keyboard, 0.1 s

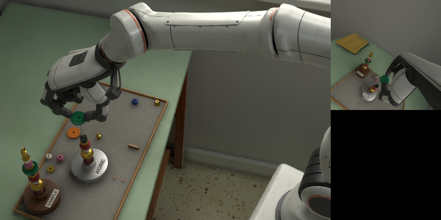R -190 915 655, -1 100 -8, -98 0 20, 14, tips 24 41 155, 25 89 157, 9 64 90, -14 61 80, -31 59 72. Base. Camera 1144, 0 80 59, 100 0 0

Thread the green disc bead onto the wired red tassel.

> f3 x14
